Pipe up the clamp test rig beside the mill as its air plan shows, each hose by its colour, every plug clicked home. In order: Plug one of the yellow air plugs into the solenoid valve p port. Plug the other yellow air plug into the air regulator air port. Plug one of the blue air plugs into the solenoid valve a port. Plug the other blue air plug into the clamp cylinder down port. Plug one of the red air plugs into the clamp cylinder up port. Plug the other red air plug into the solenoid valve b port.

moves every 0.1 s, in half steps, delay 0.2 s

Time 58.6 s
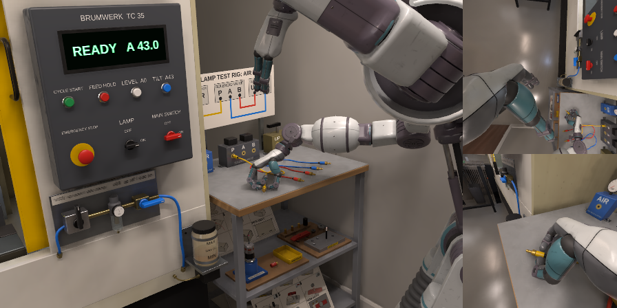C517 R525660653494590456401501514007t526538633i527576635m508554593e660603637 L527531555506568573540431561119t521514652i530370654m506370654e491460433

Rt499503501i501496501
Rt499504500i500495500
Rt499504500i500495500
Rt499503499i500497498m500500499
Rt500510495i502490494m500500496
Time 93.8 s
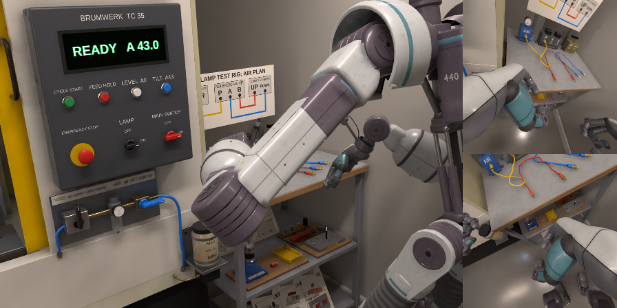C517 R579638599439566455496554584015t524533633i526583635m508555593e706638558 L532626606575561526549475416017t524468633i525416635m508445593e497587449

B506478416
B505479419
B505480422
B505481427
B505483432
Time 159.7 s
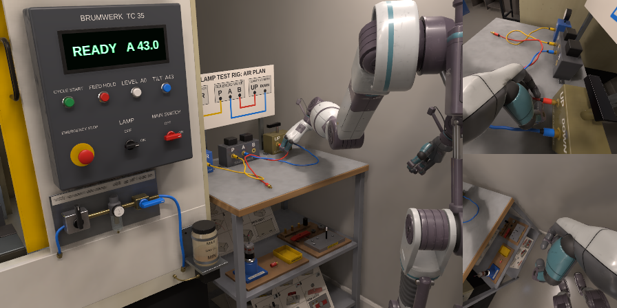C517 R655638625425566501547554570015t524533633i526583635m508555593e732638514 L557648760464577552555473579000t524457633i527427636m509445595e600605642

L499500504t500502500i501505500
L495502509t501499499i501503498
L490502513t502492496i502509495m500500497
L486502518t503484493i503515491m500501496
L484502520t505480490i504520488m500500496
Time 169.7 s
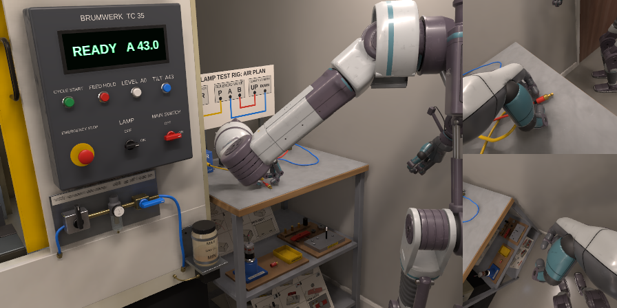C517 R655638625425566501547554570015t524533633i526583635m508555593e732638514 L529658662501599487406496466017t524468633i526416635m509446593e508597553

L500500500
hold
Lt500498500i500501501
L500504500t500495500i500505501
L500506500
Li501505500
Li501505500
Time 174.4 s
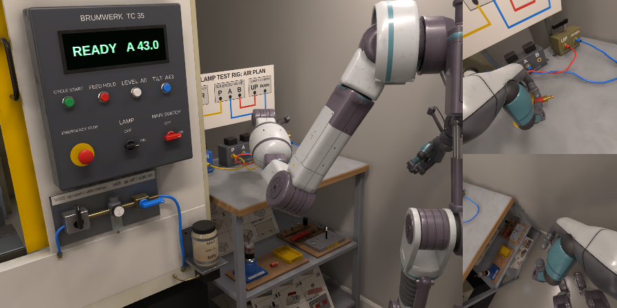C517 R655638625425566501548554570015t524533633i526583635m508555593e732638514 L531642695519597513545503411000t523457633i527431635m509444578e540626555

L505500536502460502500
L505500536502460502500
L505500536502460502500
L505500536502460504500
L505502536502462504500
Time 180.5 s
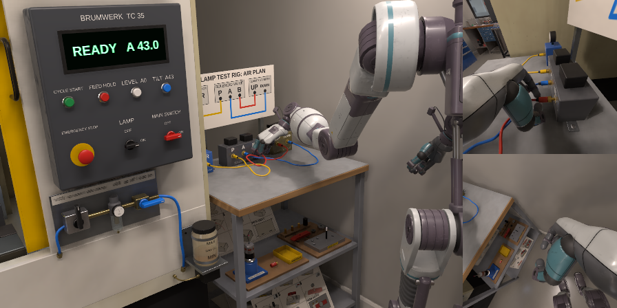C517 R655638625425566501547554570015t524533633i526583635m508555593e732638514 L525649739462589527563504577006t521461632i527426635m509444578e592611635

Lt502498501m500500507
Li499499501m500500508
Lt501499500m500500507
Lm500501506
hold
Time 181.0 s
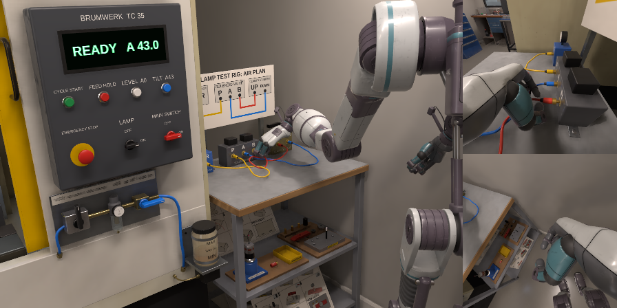C517 R655638625425566501547554570015t524533633i526583635m508555593e732638514 L526650737458586529557500582006t523461633i526423635m509445588e594612633

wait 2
L500500502t500499500i500502500
L499500504t501495500i501506500
Lt500495500
Li501506499
Lt500497500i501506500
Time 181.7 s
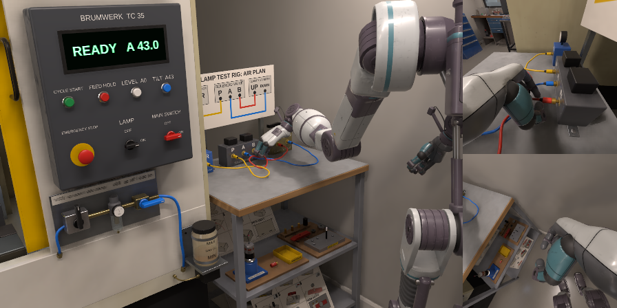C517 R655638625425566501547554570015t524533633i526583635m508555593e732638514 L526650737458586529557500582001t524458633i527426636m509446593e594612634

L498500500t500497500
L495500507t500502500i500506500
L491502511t500497498i500504498
L488502516t502489495i502511494m500500497
L486502518t504481491i504517489m500501496
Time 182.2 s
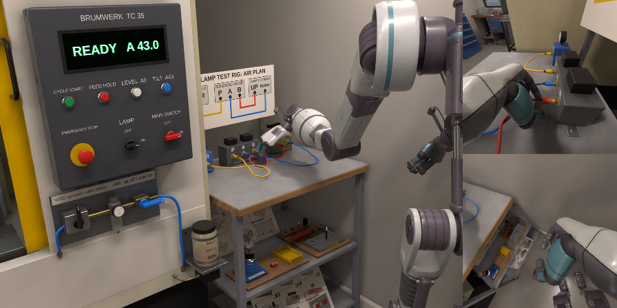C517 R655638625425566501547554570015t524533633i526583635m508555593e732638514 L526650738458586529557500582000t523457634i527432637m509446593e594611634

L484500518t505480490i504519487m500500496
L484500518m500500496
L488502516t506483492m500500496
Lm500500496
Lm500500496
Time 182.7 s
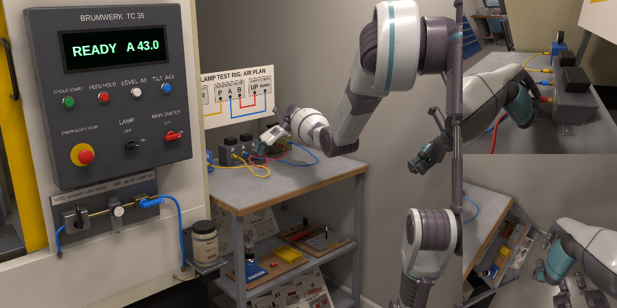C517 R655638624424566501547554570015t524533633i526583635m508555593e732638514 L524650740457586529557500582000t520451630i528433635m509445587e593609637

hold
Lm500500496
hold
L493500507m500500497
L498500498m500499497
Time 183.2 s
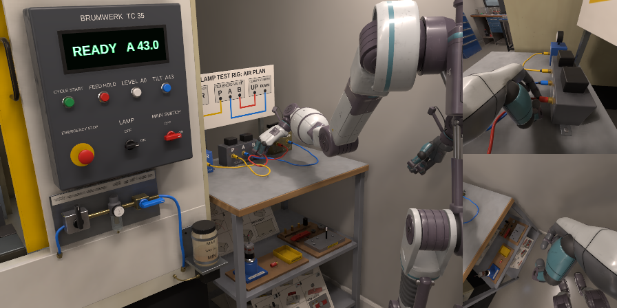C517 R655638625424566501547554570015t524533633i526583635m508555593e732638514 L524650741457585529557500582000t520451630i528432635m509445582e593608638

L503500492
L505502491
hold
hold
hold
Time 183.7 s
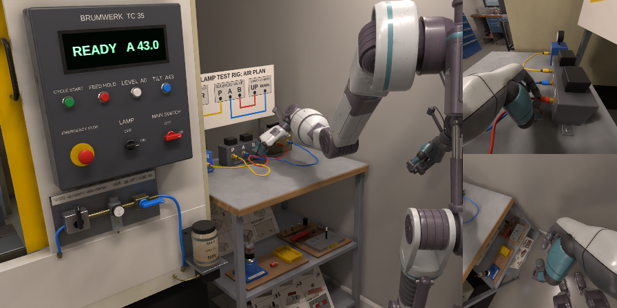C517 R654638625425566501547554570015t524533633i526583635m508555593e732638514 L524650740457586529557500582000t521452630i528434635m509444578e593610636

L502500498t506486494i503515490m500500501
L500500500t504497499i500503496m500501506
Lt503510503i498488500m500502512
L502498498t502515504i498483500m500500510
L503488494500506500500t503516505i498484501m500500508
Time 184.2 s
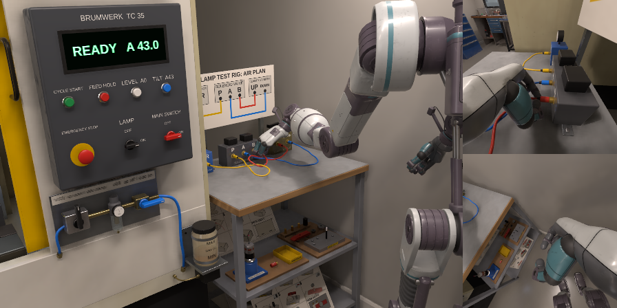C517 R655638625425566501547554570015t524533633i526583635m508555593e732638514 L524650740458586529557500582000t521452630i528433635m509445582e593609637

L505474491500514500500t501509501i499492500m499499507
L512462480502522500500t501502499i500499500
L518456469502528500500t500498499m500500501
L516468470500530500500e492548437
L512482480500526500500
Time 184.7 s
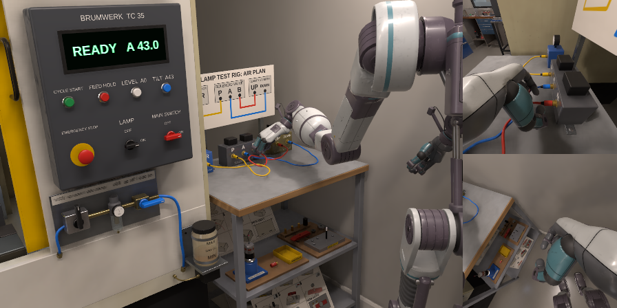C517 R655638625425566501547554570015t524533633i526583635m508555593e732638514 L526644737461586534566500575017t524468634i526416635m508445595e594614631

L505494491m500500499
L502500498500506500500
hold
hold
hold
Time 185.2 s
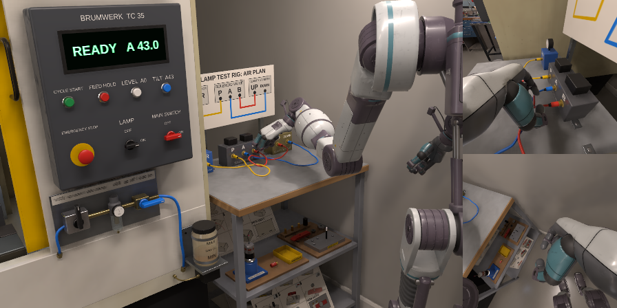C517 R655638625425566501547554570015t524533633i526583635m508555593e732638514 L529641734467586540577500564014t524466634i526417635m508446593e593622621

hold
L498502500
L498502500
hold
hold
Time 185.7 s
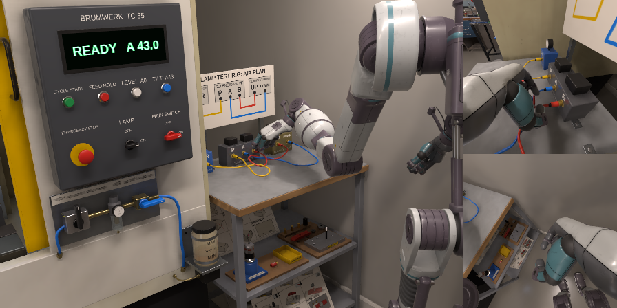C517 R655638625425566501547554570015t524533633i526583635m508555593e732638514 L529641734467586540577500564014t524466634i526417635m508446593e593622621

L504484487500508500500t500504499i499496500
L511470474500516500500t500508501i499493500
L522460453500520500500t500510502i499490502
L532458435500520498500t497510506i498490506
L538462422500520498500t497506504
L540466420500520500500t498503503e498538420
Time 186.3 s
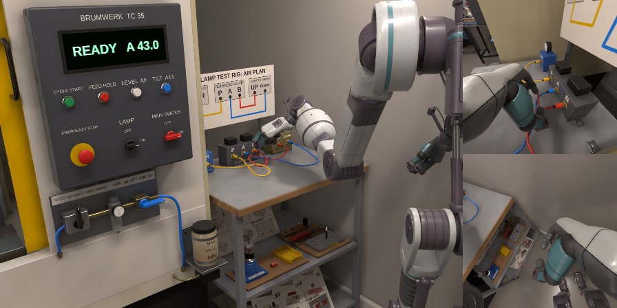C517 R655638625425566501547554570015t524533633i526583635m508555593e732638514 L531636729470586542582500557025t524473634i525410636m508446593e592626614

L540470418500518500500t499501502e495534418
L540472418498518500500e498530420
L540474418498520498500t501500500e500528419
L538478422498522500500t502500500e496524420
L527484444500522500500
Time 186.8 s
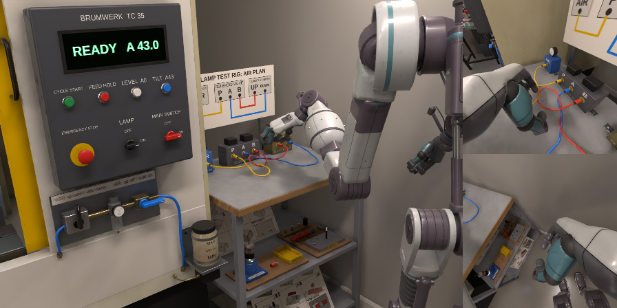C517 R655638625424566501547554570015t524533633i526583635m508555593e732638514 L542627708478585547591500542035t521480640i523403641m508446593e593636593

L516492468500518498500
L507500489500510498500
L502500498
hold
L500500500
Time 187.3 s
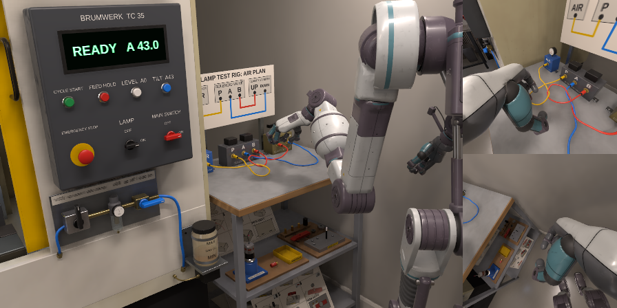C517 R655638625425566501547554570015t524533633i526583635m508555593e732638514 L549623696486585550596500527035t523480640i523403641m508446593e591640579

hold
hold
hold
hold
hold
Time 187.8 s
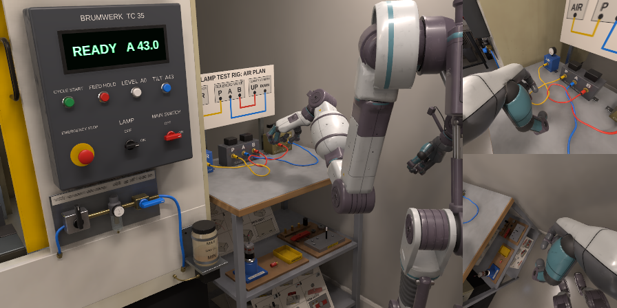C517 R655638625425566501547554570015t524533633i526583635m508555593e732638514 L549623696486586550596500527035t523480640i523403641m508446593e591640578

hold
hold
hold
hold
hold
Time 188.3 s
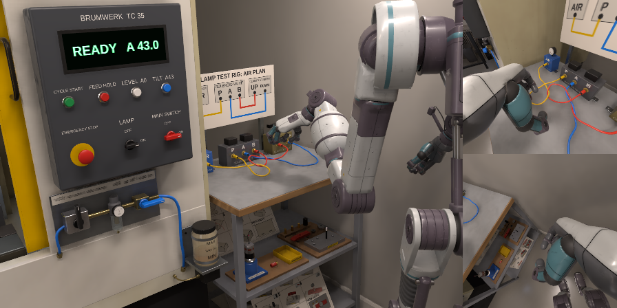C517 R655638625425566501547554570015t524533633i526583635m508555593e732638514 L549623696486586550596500527035t523480640i523403641m508446593e591640579

done
